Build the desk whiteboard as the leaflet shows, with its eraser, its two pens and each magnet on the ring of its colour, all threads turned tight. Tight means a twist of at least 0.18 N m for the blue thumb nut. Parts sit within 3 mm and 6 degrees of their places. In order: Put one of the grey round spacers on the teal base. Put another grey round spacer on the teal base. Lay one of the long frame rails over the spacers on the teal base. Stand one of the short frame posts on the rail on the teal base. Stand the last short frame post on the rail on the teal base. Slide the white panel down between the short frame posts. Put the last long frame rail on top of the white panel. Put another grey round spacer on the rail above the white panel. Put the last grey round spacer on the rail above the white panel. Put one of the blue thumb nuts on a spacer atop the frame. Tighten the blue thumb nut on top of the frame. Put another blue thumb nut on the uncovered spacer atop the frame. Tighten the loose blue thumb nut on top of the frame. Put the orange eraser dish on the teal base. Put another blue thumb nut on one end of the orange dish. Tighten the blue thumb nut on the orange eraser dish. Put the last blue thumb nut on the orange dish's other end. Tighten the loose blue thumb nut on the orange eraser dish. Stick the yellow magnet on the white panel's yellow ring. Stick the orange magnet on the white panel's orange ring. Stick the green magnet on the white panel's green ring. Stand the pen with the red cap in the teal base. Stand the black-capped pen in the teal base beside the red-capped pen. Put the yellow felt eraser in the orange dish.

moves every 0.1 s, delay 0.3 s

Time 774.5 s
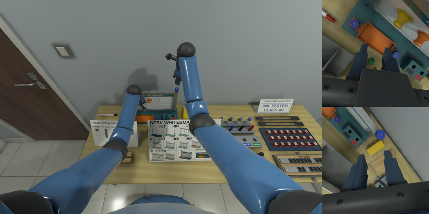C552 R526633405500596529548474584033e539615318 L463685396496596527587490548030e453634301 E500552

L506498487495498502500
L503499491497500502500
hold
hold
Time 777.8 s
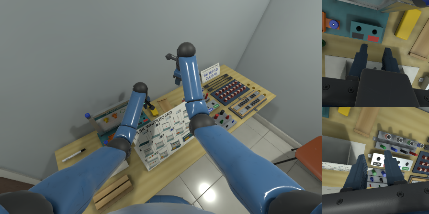C552 R526633405500596529548474584033e539615318 L469682391493598519580494559030e457633302 E500552

L487512488496489492500
L484513486495487491500
L482515484495486491500
L482516482495485491500
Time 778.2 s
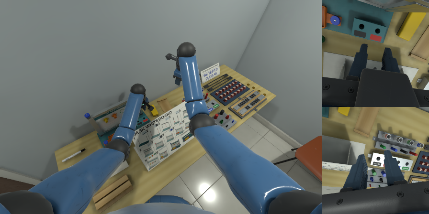C552 R526633405500596529548474584033e539615318 L467685389497599516575492566030e455634301 E500552

L482515481495485491500
L481515480495486491500
L480515479495486491500
L481515478495485491500
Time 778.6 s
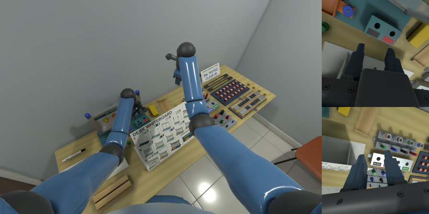C552 R526633405500596529548474584033e539615318 L459692381508599509557488581040e449637297 E500552

L481515477495485491500
L481515477495485492500
L482515476494485492500
L483514476495486491500
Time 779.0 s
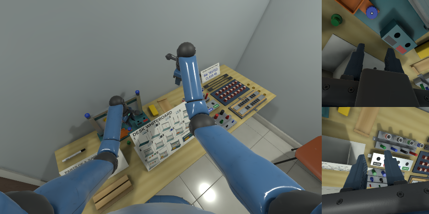C552 R526633405500596529548474584033e539615318 L450698372520598504536488593040e443642291 E500552

L484513476495486492500
L485512476495487493500
L487510479496489493500
L490508483497490494500
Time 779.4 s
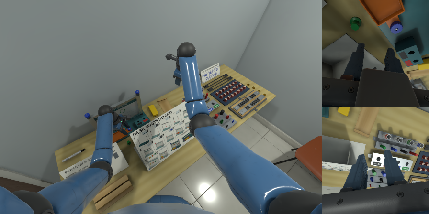C552 R526633405500596529548474584033e539615318 L443704363531595503515492599040e438646283 E500552

L492506486498492496500
L494504489498495497500
L497502494499497498500
hold
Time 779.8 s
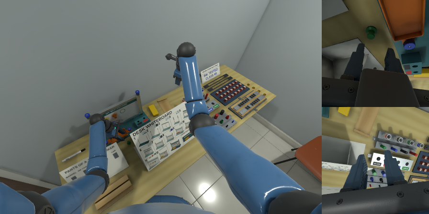C552 R526633405500596529548474584033e539615318 L437709353541591504495498600040e436648276 E500552

L500500500
hold
L500500500500500499500
L504502500500500495500
L508504500501501490500
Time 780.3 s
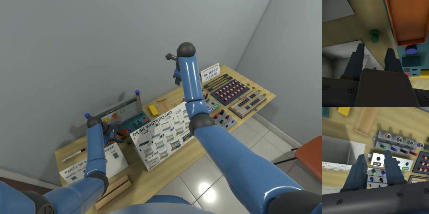C552 R526633405500596529548474584033e539615318 L436710351543590504491499600040e435649273 E500552

L510507501501501486500
L512508501501500484500
L513507501502500484500
L512507500502500484500
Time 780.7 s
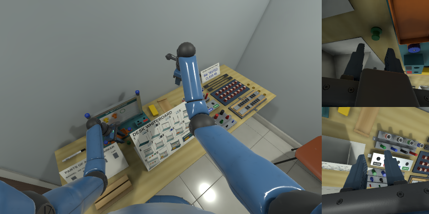C552 R526633405500596529548474584033e539615318 L438712351552585504492500600040e434649274 E500552

L510506500501500486500
L507506500501500489500
L505511500501500493500
L503516500500500496500
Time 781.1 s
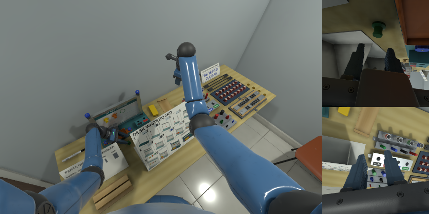C552 R526633405500596529548474584033e539615318 L443715351572570506492500600040e431647278 E500552

L501516500
L500514500
L500509499
hold
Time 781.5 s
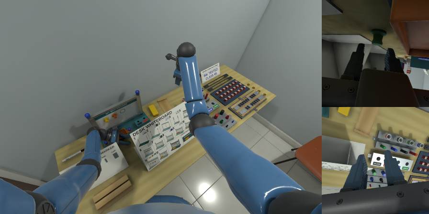C552 R526633405500596530548474584033e539615318 L445721352578562506492500600040e427643285 E500552

hold
hold
L500499500500500500469
hold
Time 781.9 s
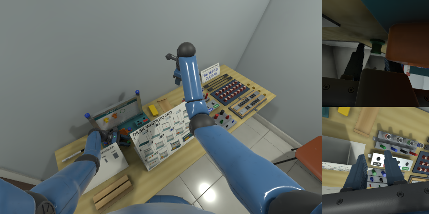C552 R526633405500596529548474584033e539615318 L445724351578562506492500600040e426641288 E500552

L500500500
hold
hold
hold
hold
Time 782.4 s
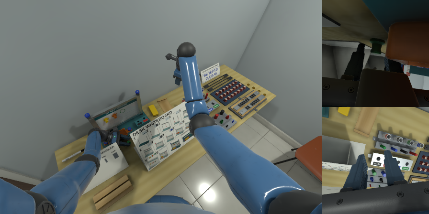C552 R526633405500596529548474584033e539615318 L445724351578562506492500600031e426641288 E500552

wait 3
L500488500
L501477500
L503476500500501501500
L506479501500502503500
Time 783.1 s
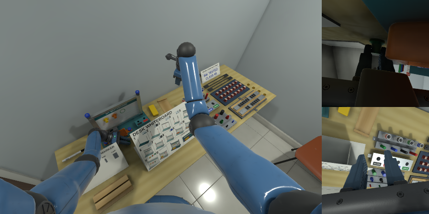C552 R526633405500596529548474584033e539615318 L445724352578562506492500600017e426641288 E500552

L511483505500503507500
L515488509501504511500
L518491513502505514500
L519491516503506515500
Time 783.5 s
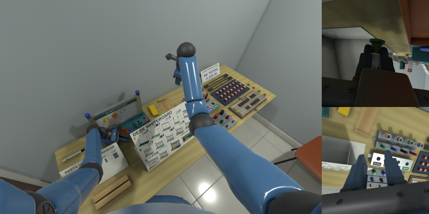C552 R526633405500596529548474584033e539615318 L446715352577564505493500600017e430645281 E500552

L518491518505506516500
L516490518506505516500
L513488519507505516500
L511486520508506515500
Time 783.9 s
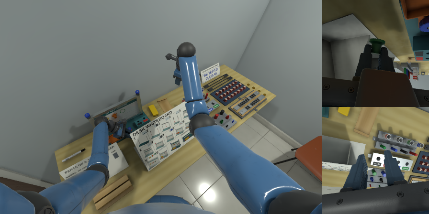C552 R526633405500596529548474584033e539615318 L454710357562578502501497600017e436646280 E500552

L509484521509506515500
L507481522509506515500
L504477522509506515500
L502474521509506515500
